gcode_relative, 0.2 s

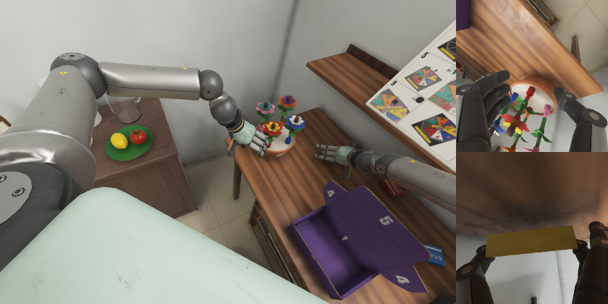R 784 -192 808, 66 22 -72, -35 94 -3, 104, tips 0 -62 145, 23 89 139, 0 59 147, -23 87 141. L 547 139 935, 28 -36 -89, 11 93 -34, 69, tips 0 44 145, 23 -42 146, 0 -42 147, -23 -42 147. Base. Camera 123 32 1502, 52 26 -81, 44 -90 0

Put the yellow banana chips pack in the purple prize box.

T1 G91 G1 X-32.4 Y15.7 Z27.5 A-7.2 B6.3 C-4.2 S88.6
T1 M100 (index) 0.0 -6.3 3.7
T1 M100 (ring) 0.0 2.8 -2.3
T2 G91 G1 X-0.4 Y-0.1 Z0.3 A0.0 B0.0 C0.0 S69.8
